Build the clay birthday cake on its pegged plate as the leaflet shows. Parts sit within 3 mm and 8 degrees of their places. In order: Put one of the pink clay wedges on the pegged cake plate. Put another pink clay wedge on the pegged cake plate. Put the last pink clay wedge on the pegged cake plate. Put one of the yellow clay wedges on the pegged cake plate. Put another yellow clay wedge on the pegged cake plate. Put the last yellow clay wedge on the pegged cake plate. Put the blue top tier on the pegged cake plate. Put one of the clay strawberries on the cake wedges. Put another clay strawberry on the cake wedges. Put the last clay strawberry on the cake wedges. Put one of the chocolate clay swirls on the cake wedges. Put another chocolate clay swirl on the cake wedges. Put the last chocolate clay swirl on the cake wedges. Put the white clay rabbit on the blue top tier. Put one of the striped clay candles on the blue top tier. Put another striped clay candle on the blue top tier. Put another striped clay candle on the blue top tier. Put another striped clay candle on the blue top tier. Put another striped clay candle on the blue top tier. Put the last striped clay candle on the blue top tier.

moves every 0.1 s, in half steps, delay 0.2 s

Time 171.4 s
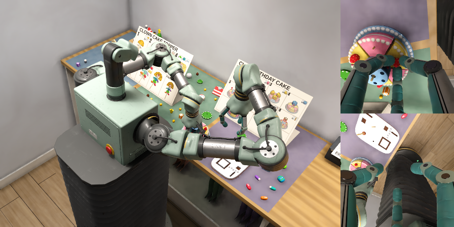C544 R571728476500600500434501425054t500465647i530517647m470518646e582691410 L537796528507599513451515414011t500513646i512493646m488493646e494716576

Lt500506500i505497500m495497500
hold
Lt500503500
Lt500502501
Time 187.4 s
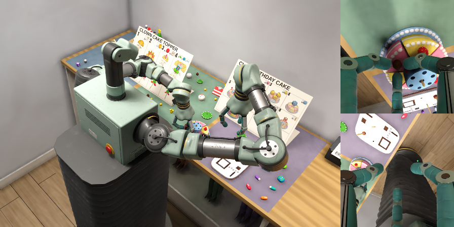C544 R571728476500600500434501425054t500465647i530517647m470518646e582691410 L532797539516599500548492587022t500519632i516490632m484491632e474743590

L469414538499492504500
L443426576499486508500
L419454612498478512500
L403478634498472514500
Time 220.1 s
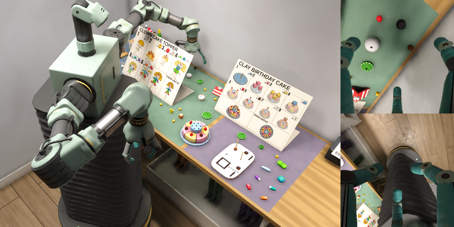C544 R484713425501600500401501517054t500465647i530517647m470518646e433676381 L544788672511599511472492596140t500579648i568461648m433461648e471705660

hold
Lt500497500i498502500m503502500
Lt500480506i486508505m514508505
Lt500480506i486508504m514508504
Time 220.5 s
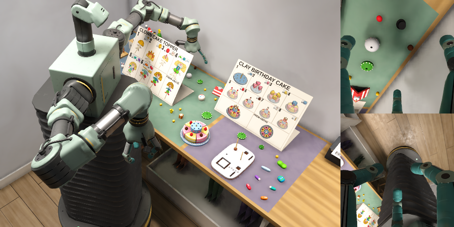C544 R484713425501600500401501517054t500465647i530517647m470518646e433676381 L544788672511599511472492596142t500581647i570459647m430460647e471705660

Lt500480505i486508504m514508504
Lt500479503i486508503m514508503
Lt500480502i486508502m514508502
Lt500484500i486508501m514508501
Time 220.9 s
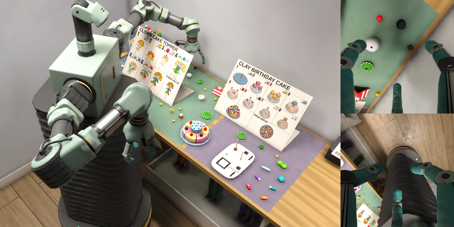C544 R484713425501600500401501517054t500465647i530517647m470518646e433676381 L544788672511599511472492596102t500555654i553469652m447469652e471705660

Lt500490499i486508500m514508500
Lt500493498i486508499m514508499
Lt500492497i486508498m513508498
Lt500492497i486508498m510506498
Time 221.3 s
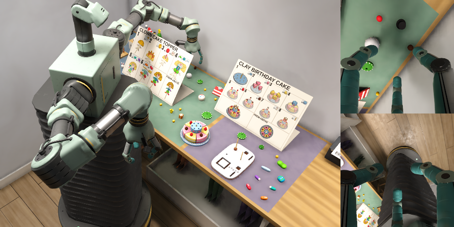C544 R484713425501600500401501517054t500465647i530517647m470518646e433676381 L544788672511599511472492596063t500537653i535479653m465480653e471705660

Lt500491497i487508497m508504498
Lt500492496i487508496m506503498
Lt500494496i487508495m504502497
Li494503497m503502497
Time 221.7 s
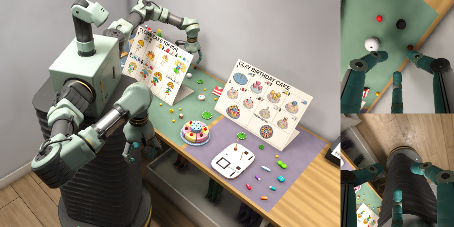C544 R484713425501600500401501517054t500465647i530517647m470518646e433676381 L544788672511599511472492596035t500526649i519489649m476486650e471705660

Li488507493m503502497
Li488507493m502501499
Li488507493
Li489506492
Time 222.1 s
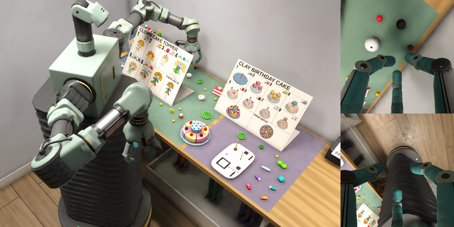C544 R484713425501600500401501517054t500465647i530517647m470518646e433676381 L544788672511599511472492596019t500523646i505497642m480488647e471705660

Li489506491
Li490506491
Li490506490
Li491505490
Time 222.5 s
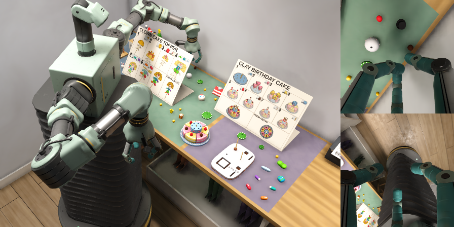C544 R484713425501600500401501517054t500465647i530517647m470518646e433676381 L544788672511599511472492596021t500523646i492504632m480488647e471705660

Li493504491
Li496502493
Li498501494
Li499501495
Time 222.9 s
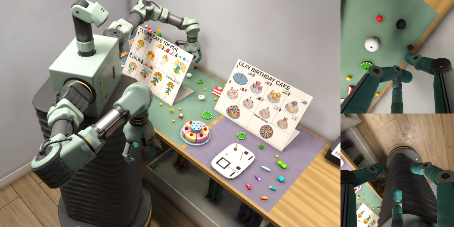C544 R484713425501600500401501517054t500465647i530517647m470518646e433676381 L544788672511599511472492596027t500523646i483510621m480488647e471705660

Li499501495
Lt500498499i499501495
Lt500496498i501499497
Lt500496498i499500495
Lt500496498i499500495
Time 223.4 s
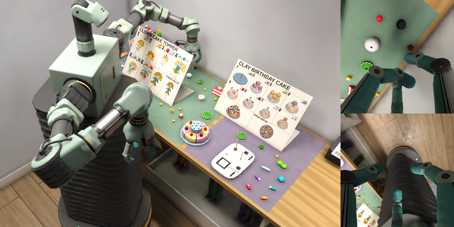C544 R484713425501600500401501517054t500465647i530517647m470518646e433676381 L544788672511599511472492596027t500520645i482510613m480488647e471705660

Lt500497498i499501494
Lt500498498i500501495
Lt500499498i500500495
Lt500499498i500500495
Lt500499498i500500495
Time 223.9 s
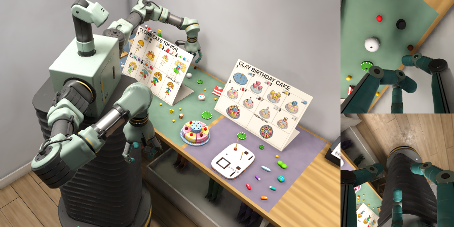C544 R484713425501600500401501517054t500465647i530517647m470518646e433676381 L544788672511599511472492596025t500517642i481511606m480488647e471705660

Lt500498498i500500495
Li500500495
Li501500495
Li501499496
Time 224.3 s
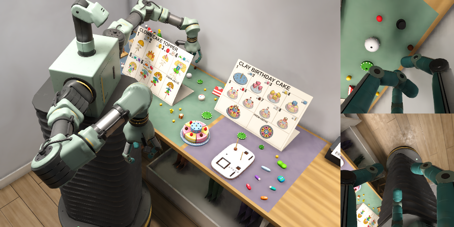C544 R484713425501600500401501517054t500465647i530517647m470518646e433676381 L544788672511599511472492596023t500515640i481511599m480488647e471705660

hold
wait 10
Lt500504500
hold
hold
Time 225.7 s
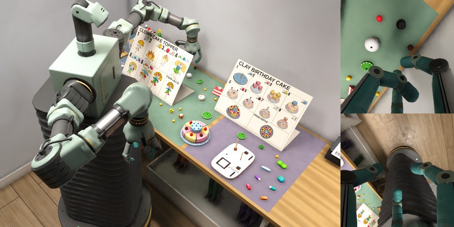C544 R484713425501600500401501517054t500465647i530517647m470518646e433676381 L544788672511599511472492596023t500515639i482510595m480488647e471705660

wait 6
Li503499510
Li503498510
Li503499509
Li501499507
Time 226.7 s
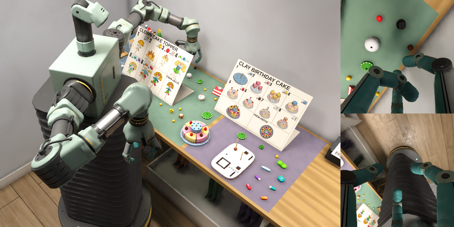C544 R484713425501600500401501517054t500465647i530517647m470518646e433676381 L544788672511599511472492596024t500518639i483510600m480488647e471705660

Li501500506
Lt500499499i501500505
Li501500505
Li500499505
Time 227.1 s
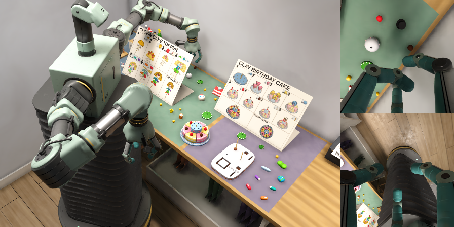C544 R484713425501600500401501517054t500465647i530517647m470518646e433676381 L544788672511599511472492596023t500518639i485509610m480488647e471705660

Li500499505
Li501499505
Li501500505
Li501500505
hold
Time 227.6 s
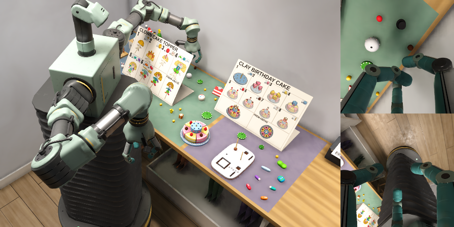C544 R484713425501600500401501517054t500465647i530517647m470518646e433676381 L544788672511599511472492596021t500518639i486508618m480488647e471705660

hold
Li497502493
Li494503490
Li495503491
Li497502492
Li499501494
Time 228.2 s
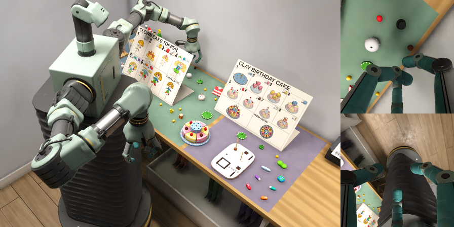C544 R484713425501600500401501517054t500465647i530517647m470518646e433676381 L544788672511599511472492596024t500518639i483510614m480488647e471705660

Li499500495
Li500500495
Li500500495
Li500500495
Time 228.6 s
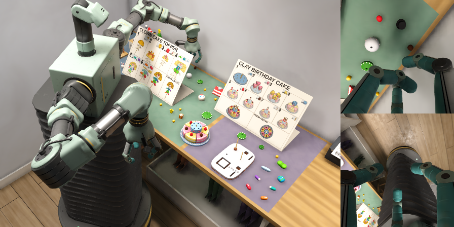C544 R484713425501600500401501517054t500465647i530517647m470518646e433676381 L544788672511599511472492596025t500518638i481511606m480488647e471705660

Li500500495
Li500500495
Li501500495
Li501499496
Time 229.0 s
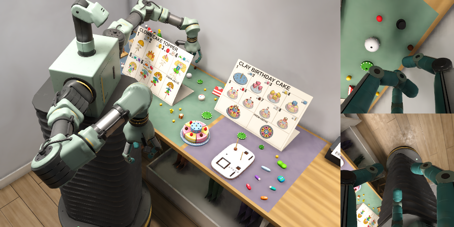C544 R484713425501600500401501517054t500465647i530517647m470518646e433676381 L544788672511599511472492596025t500518638i481511599m480488647e471705660

hold
L498498499t500499499
L500506506501498496500
L504518514501498492500
L508534526500496487500
L512546533498494480500
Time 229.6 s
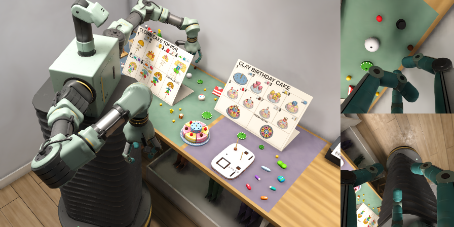C544 R484713425501600500401501517054t500465647i530517647m470518646e433676381 L544788672511599511471492595024t500517638i482510595m480488647e471705660

L515554539497492476500
L514558540498492474500
L511556537497492478500
L509554530499494483500
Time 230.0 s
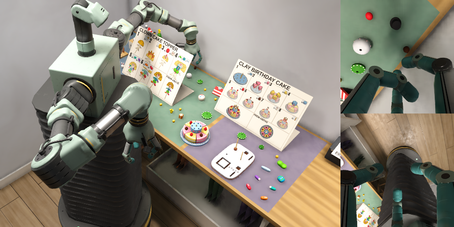C544 R484713425501600500401501517054t500465647i530517647m470518646e433676381 L546795677520597511468496595024t500517638i482510595m480488647e472707660

L506546521
L503542511
L501532504
L497524501
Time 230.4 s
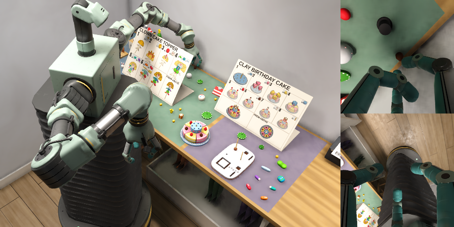C544 R484713425501600500401501517054t500465647i530517647m470518646e433676381 L548804681527596511465500594024t500517638i482510595m480488647e475710659

L499514497
hold
hold
hold
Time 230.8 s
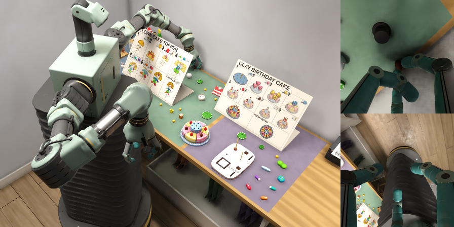C544 R484713425500600500401501517054t500465647i530517647m470518646e433676381 L548808682528595511465500594024t500517638i482510595m480488647e477711658

hold
L498498499496500494500
L498498499493500489500
L500498500494500487500
hold
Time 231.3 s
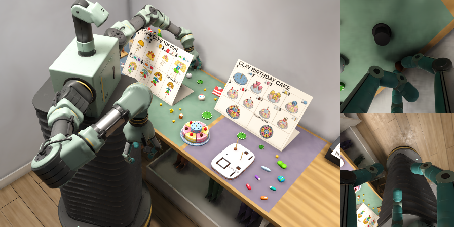C544 R484713425501600500401501517054t500465647i530517647m470518646e433676381 L549808682529595510465501594024t500517638i482510595m480488647e476711658

hold
hold
L498496499
hold
